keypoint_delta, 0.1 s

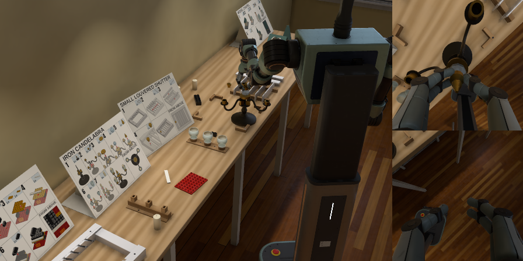R 740 1145 2196, -5 94 35, 92 -10 38, 35, tips 0 -26 146, 12 26 147, -12 25 146. L 267 1218 2335, 0 100 0, 98 0 21, 15, tips 0 17 145, 12 -14 146, -12 -17 146. Base. Camera 1424, 0 54 84, 100 0 0

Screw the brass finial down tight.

R500500500495500498503499502t500500500i500500500m500500500 L499499500485500485515500513t500476488i500518492m500519492 B500500500
